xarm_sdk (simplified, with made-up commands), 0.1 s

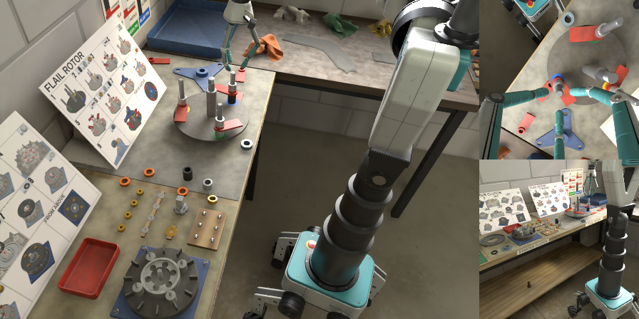R 509 -189 991, 3 3 -100, 94 34 4, 42, tips 0 -27 199, 24 14 200, -23 14 200. Base. Camera 112 736 1624, 24 -64 -73, -91 -41 5
arm.set_servo_cartesian([508.6, -188.6, 990.8, 177.9, -1.0, 110.1])
arm.set_gripper_position(202)
arm.move_thumb(0.0, -26.9, 199.5)
arm.move_index(23.9, 13.7, 199.7)
arm.move_middle(-23.3, 14.1, 199.7)
base.move(0.0, 0.0, 0.0)

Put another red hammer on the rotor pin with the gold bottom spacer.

arm.set_servo_cartesian([509.0, -188.3, 1002.5, 178.3, -1.5, 110.1])
arm.set_gripper_position(209)
arm.move_thumb(0.0, -27.6, 199.8)
arm.move_index(24.2, 13.8, 199.6)
arm.move_middle(-24.7, 13.9, 199.8)
base.move(-0.1, -0.1, 0.0)
